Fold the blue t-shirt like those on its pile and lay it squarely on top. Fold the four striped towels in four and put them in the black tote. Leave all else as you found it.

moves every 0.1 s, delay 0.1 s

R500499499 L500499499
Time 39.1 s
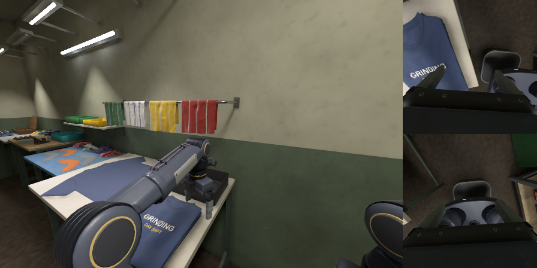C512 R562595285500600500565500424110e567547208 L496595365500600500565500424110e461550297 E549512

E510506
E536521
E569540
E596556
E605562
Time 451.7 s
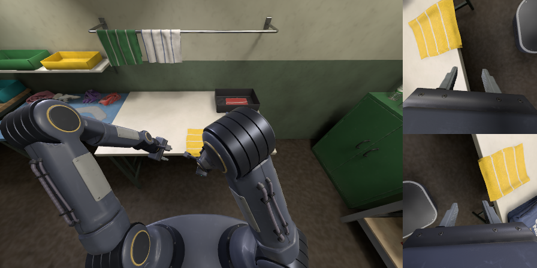C549 R502673346488588545524458588052e514549289 L456673361529589535476542412053e420554303 E500549

R518514514513487498500 L522514499513488497500
R515515513513487498500 L520514499512488497500
R512514512512488498500 L518514500512488497500
R510515512512489498503 L517515501513488497503
R508516512515492499500 L517515502515492498500e501538531
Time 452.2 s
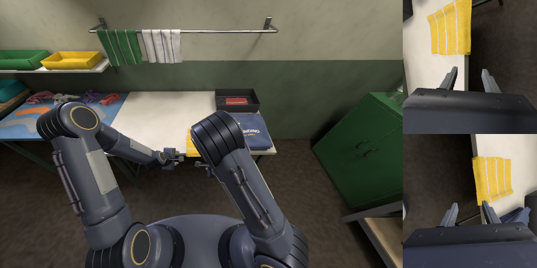C549 R509681354478577560502438579052e505562300 L466681361523577560498562421053e421566315 E500549

R507516513517496500504 L517515503517496499504e502545532
R505515513517499500500 L515515504517499500500e505549530
R505516512518500500505 L516516504518500501505
R505517511519500501500 L515517504519500501500
R505518511518500501500 L514517504519500500500
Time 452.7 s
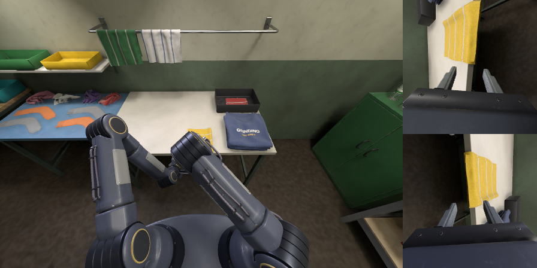C549 R512690361476553581499416555057e491590308 L475691363521554582500584445058e425592331 E500549

R504519511518500500500 L514518504519500500500
R504517510518500500500 L512517504518500500500
R503516507516500501500 L511516503516500500500
R502515505514500501503 L509514503513500500500e512541502
R501511504510500500500e505528505 L506511503510500501500
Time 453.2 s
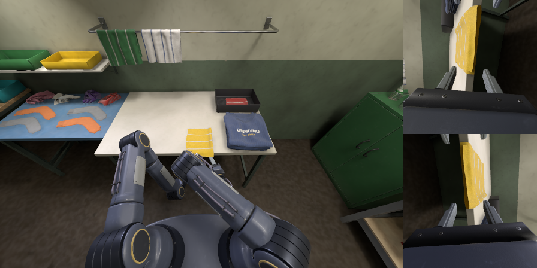C549 R514700366475526593500404527057e488618311 L481700366521526594501596473058e434620337 E500549

R501507503507500500500e508515508 L503507502507500501500
L503503500504500500500
R500501499
R500499499
hold
hold
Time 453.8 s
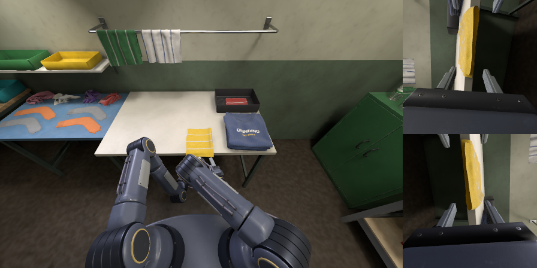C549 R514702367475520595500402521060e490623313 L482702366521520596500598479058e436625337 E500549

hold
R500500504502500500500e505504504 L499500504502500500500
R500501508505501500497e509506508 L498501509505500500500
R500501513508501500500e509512507 L498502513507500500500
R500500517509500500500e512513509 L498501516509500500500
R500501518508500500500e512511509 L499500518508500501500
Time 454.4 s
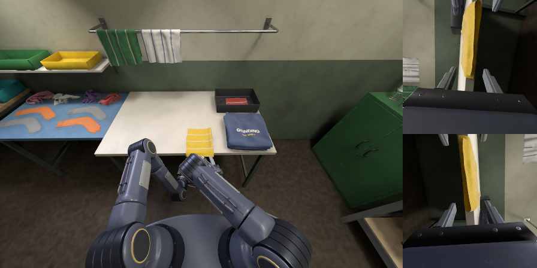C549 R514703373476510597500401511057e494626316 L481703372521510597501599489058e437629336 E500549

R500499518506500500500e513506510 L500499518505500501500
R500499516504500500500e510502508 L500499517503500500500
R500499513 L500499513502500500500
R500499510501500500500 L500499510502500500500
R500499507 L500499506
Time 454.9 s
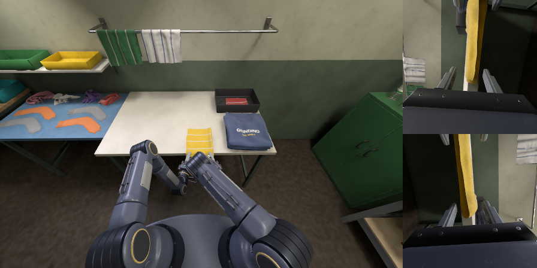C549 R513703381476504597500400504057e498628319 L481703381521504598500600496058e438630336 E500549

L500499503
R501499500
hold
hold
R500499499501500500490 L501499498500500500489
R500498498501500501474 L501498497501500500474
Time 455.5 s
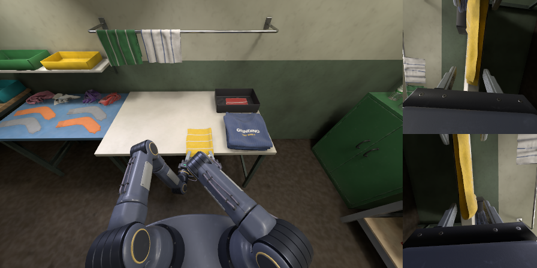C549 R513703382476504597500400504057e498628320 L480703381521504598500600496058e438630336 E500549

R500498496 L501497496
R500497495500500500463 L500497495500500500467
R500496495499500500500 L500497495499500500500
R500496496498500500482 L500496496498500500491
R500497497498500500500 L501496497498500500500
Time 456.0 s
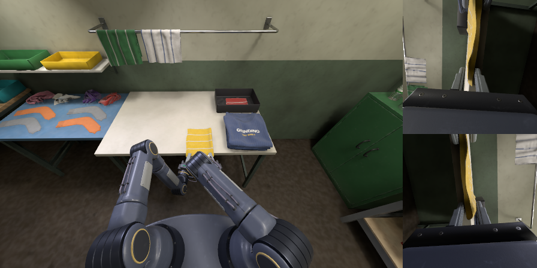C549 R513702380476504597500400504015e498627319 L481702380521504598500600496016e437628336 E500549

R500498497498500500500 L501497498498500500500
R501499498
hold
hold
R500499499500500500496 L500499499500500500496
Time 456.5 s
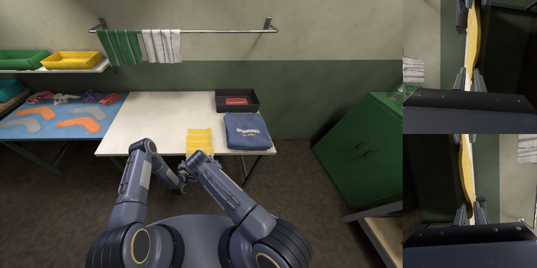C549 R513701380476507597500400507015e497625319 L481701379521507598500600493016e437627336 E500549

hold
R500499499500500500496 L500500499500500500496
hold
R501499500500500500497 L501499499
L501499499500500500497
R501499499501500500497
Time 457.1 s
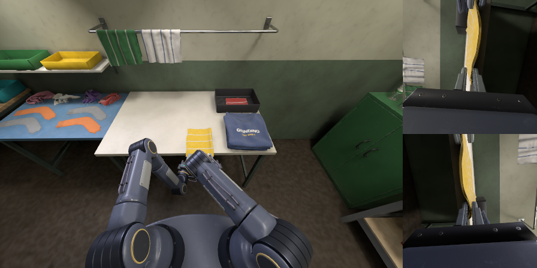C549 R513701380476507597500400507008e497625319 L481701379521507598500600493008e437627336 E500549

L500499499500500500497
R500500499500500500497
L500499499501500501497
hold
R501499499500500500505 L501499499500500500500
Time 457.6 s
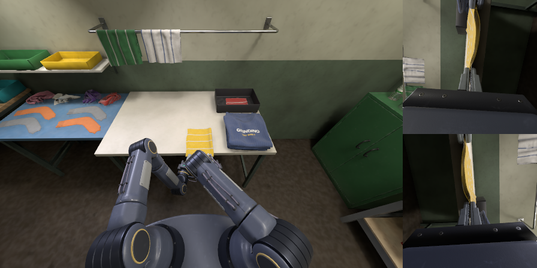C549 R513701380476506597500400507002e497625319 L481701379521506598500600494002e437627336 E500549

L501499499500500500505
hold
L500499499500500500500
hold
R500499499
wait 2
R500496499496500501500 L501496499496500500500
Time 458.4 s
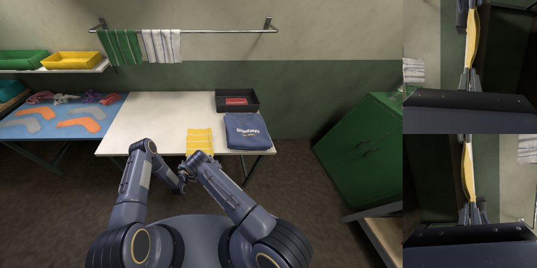C549 R513701380476507597500400507002e497625319 L481701379521507598500600493003e437627336 E500549

R501491498492500500500 L501492498491500500500
R501486497487499500500 L500486497487500500500
R500482496484499500500 L500482496485500499500
R500479495483500500500 L501479495483500499500e487453495
R500477493483500499500 L501477494483500500500e488449492
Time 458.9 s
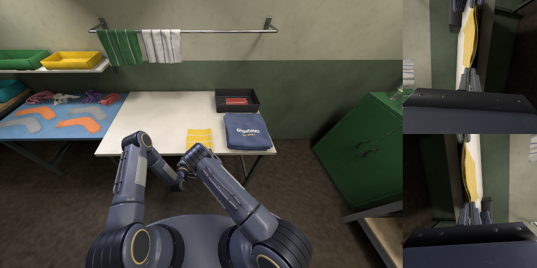C549 R513695379475526593500404527002e497605318 L481695378521526594501596473003e433608336 E500549

R501474492483500500500 L501474493483500500500e489446488
R501472491483500500500 L501473491483500500500
R501471490483500500500 L501471490484500500500
R500469489484500500500 L500468490484500500500
R501470490484500499500 L500469489484500500500
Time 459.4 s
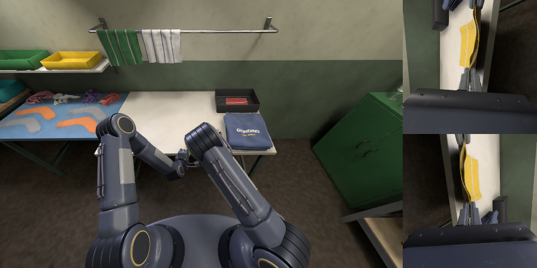C549 R513680374476554580500417556002e505572310 L481681374521554581501583444003e429578326 E500549

R500469490484500499500 L501469489484500500500
R501470490485500500500 L501470490485500500500e506454465
R501468490486500500500 L501468491485500500500
R501469491487500500500 L501470491487500500500
R501470492488500500500 L501471491488499500500
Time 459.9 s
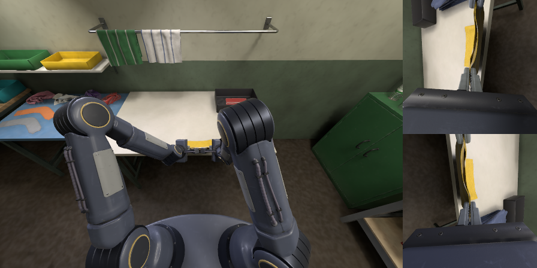C549 R513664369476574562499436577002e530547298 L481664369521575563501564423003e434552306 E500549

R501477494492500500500 L500478492491499500500
R502485495495500500500 L501484496495500499500
R500489497496500500500 L500492496495500499500
R500490497496500500500 L500493496496500500500e555492480
R500491496496499500500 L501488498498500500500e555495478
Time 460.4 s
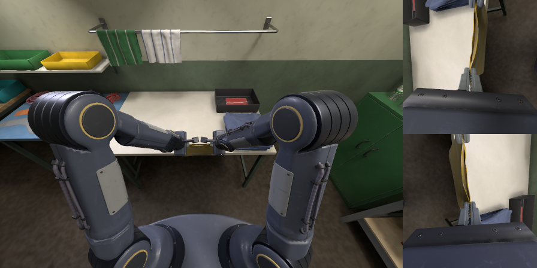C549 R514654367476582552499446584002e548542294 L481655366522583552502553415003e456541292 E500549

R500490496496500500500 L501485499498500500500e542498480
R500487496495500500500 L500485496495500500500e534500482
R500480493490500500500 L499480494490500500500e535502481
R500476493486500500500 L499477493486499500500e533504485
R500485496485500500500 L499486496484499501500
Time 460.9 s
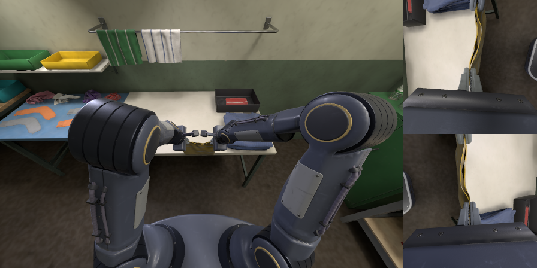C549 R514646365477588541499457590002e562542292 L481645364523588542501543410003e476541281 E500549

R498499503486500500500 L498500503486500501500
R498513513489500500500 L498514513490500500500
R499520521494499500500 L499520521494500499500
R500520525 L499520525
R499517527 L499517527e504521529
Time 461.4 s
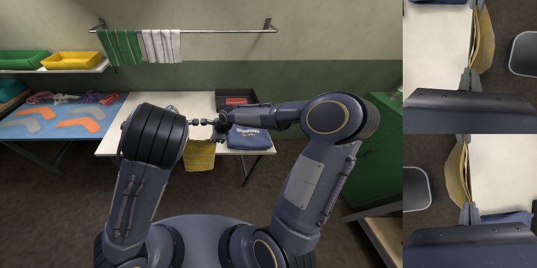C549 R513650371476594523498476597002e563551305 L481650370522595524502524403003e481550294 E500549

R499515528 L499515528e505521527
R499515528502501500500 L500515528501500500500
R499516529 L499516528502500500500
R499517528502500500500 L499516528
R499518528502500500500 L499517528502500500500
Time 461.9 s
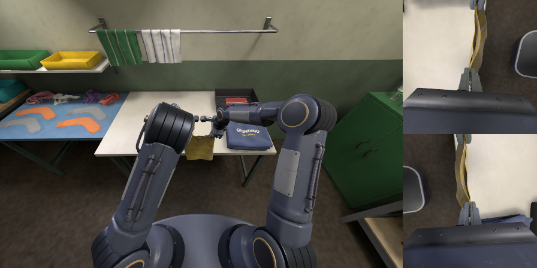C549 R513659387476594525499474597002e560562317 L480659386522594525502526403003e481561308 E500549

R499518527503500500500 L499519527503500500500e500525522
R500519527503500500500 L499519527503500500500
R500519527503500500500 L499518527503500500500
R499518527503500500500 L499518527503500500500
R499517528503500500500 L499518528503500500500
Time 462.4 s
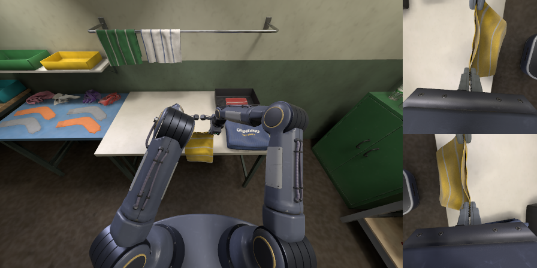C549 R513670402476593529499470595002e557575327 L480669402522593529501529404003e480575320 E500549

R499516528504500500500 L499516528504500500500
R500516529505500500500 L500515529505500500500e496530517
R500515530505501500500 L499514530505500500500e495532516
R500513529505501500500 L499514529505500500500e493533516
R499511525504500500500 L499512526505499500500
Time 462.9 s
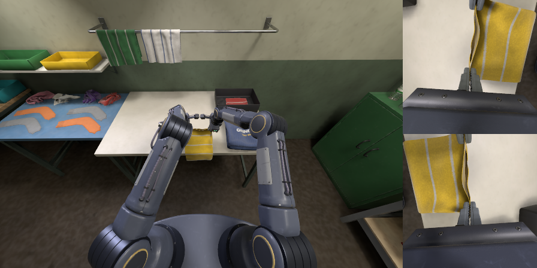C549 R513679418476591535499464593002e553591334 L480679418521591535501536407003e477591328 E500549

R499508520504500500500 L500509520504499500500
R499506515503500500500 L500505515503500499500
R500503510502500500500 L499503509
R500501504 L499501504501500500500
hold
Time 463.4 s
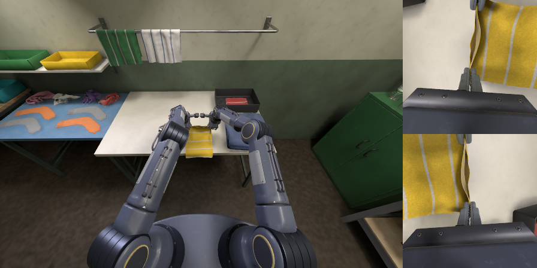C549 R513683428476589539499460591002e550600336 L480683427522589540502540408003e474599332 E500549

hold
hold
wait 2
R499498498 L499498498
R498498499 L498498498
L499499498
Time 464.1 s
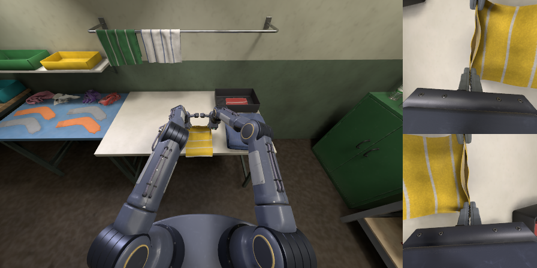C549 R512683428476589539499459591002e550600336 L479683427522589540502541409003e474598332 E500549

hold
hold
R500499498
R500498497501500500500 L500498498
R500495494502500500500 L500495495502500500500
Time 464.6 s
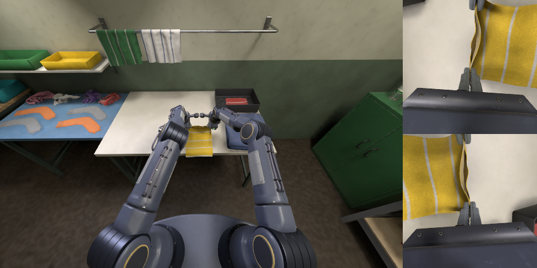C549 R512683427476589539499459591002e550599336 L479683427522589540502541409003e474598331 E500549

R501492490504500500500 L500491490504500500500
R501490485506500500500 L500489485506500500500
R501489482507500500500 L500488483507500500500
R500489480507500500500 L500489481507500500500
R500491480507500500500 L500491480507500500500e497474489
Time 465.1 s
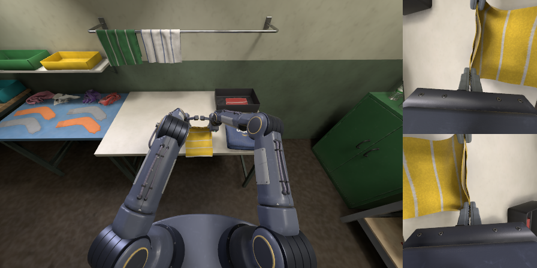C549 R512678420476584549499450586002e553585332 L480678420522584549502550414003e475584326 E500549

R500493479508500499500 L500493479508500500500
R500496480507500499500 L500496480508500501500
R500498484506500500500 L499499485506500500500
R500500490504500500500 L499500490504500500500
R500501492503500500500 L499506489e465497505
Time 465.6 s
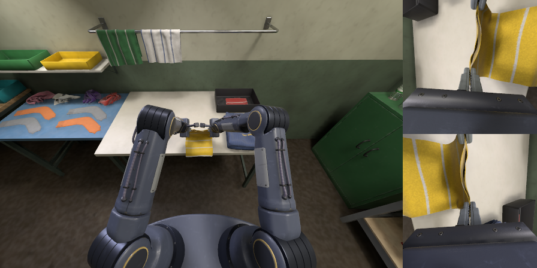C549 R513676412477578558499440580002e548574327 L480676412521578559502560420003e464572324 E500549

R500501491503500500500 L500510487
R500500491504500500500 L500502490503501500500
R499502488505500500500 L500498489506501500500
R499504484507500500500 L498497486508500500500
R500506481508500500500 L501501484509500499500e456524502
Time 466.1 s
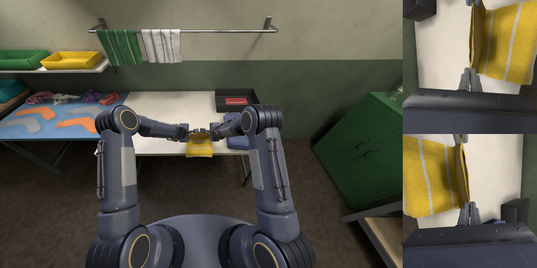C549 R513678406476572565499433574002e539571324 L479678405521573565501566425003e431579326 E500549

R502507481508500500500 L504505482510500499500e473521502
R501508482509500500500 L503507481510500500500e480523503
R501509481509500500500 L502508481509501500500e481526503
R501509482510500500500 L501510482509501500500e481528503
R501510483510500500500 L501511483510500500500
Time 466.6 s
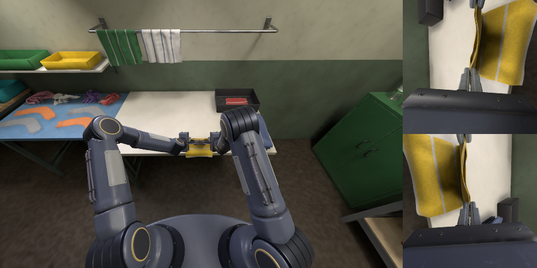C549 R513682396476561576499422562002e523574322 L480682396521561576501578437003e418591327 E500549

R501512484510500500500 L501511484510500500500
R501513484510500500500 L501512484510500500500
R501513484510500501500 L501513484510500500500
R500513485510500501500 L501514484510500500500
R500513485510501500500 L501513485511500500500e496536502
